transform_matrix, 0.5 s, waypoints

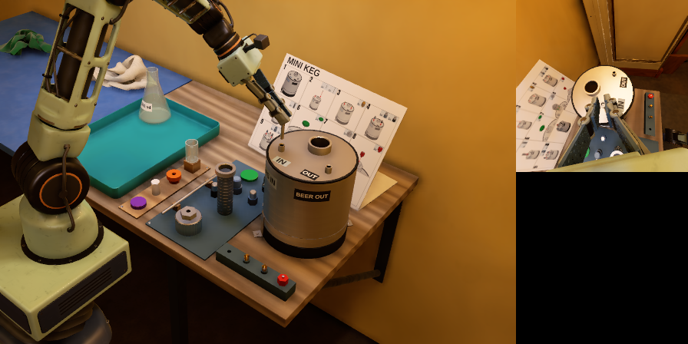R 547 -130 1116, 27 -60 -75, -91 -41 -1, 12. Base. Camera -428 -765 1813, 65 46 -60, 60 -79 5
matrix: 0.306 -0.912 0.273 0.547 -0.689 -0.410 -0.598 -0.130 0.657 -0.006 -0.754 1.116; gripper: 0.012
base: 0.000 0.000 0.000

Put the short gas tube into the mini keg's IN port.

matrix: 0.306 -0.912 0.273 0.547 -0.689 -0.410 -0.598 -0.130 0.657 -0.006 -0.754 1.105; gripper: 0.000
